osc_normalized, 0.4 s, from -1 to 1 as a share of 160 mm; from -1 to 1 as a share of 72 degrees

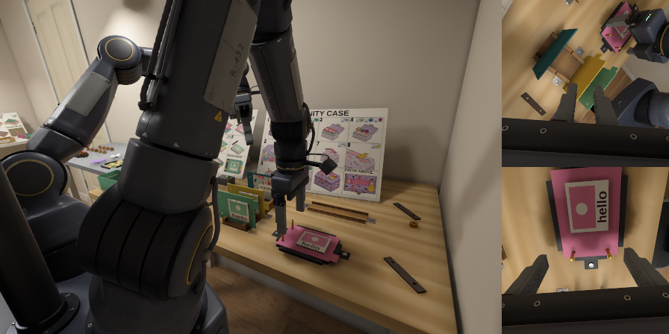R 400 -215 57, -1 0 -100, -100 -2 1, 100. L 504 -35 213, -30 -35 -89, -71 -54 46, 22. Base. Camera -58 -430 369, 77 54 -33, 55 -83 -7

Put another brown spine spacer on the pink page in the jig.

[0.406, -0.374, 0.080, 0.001, -0.004, 0.136, -0.90, -0.288, -0.100, -0.267, 0.112, -0.193, -0.304, 0.60, 0.000, 0.000, 0.000]
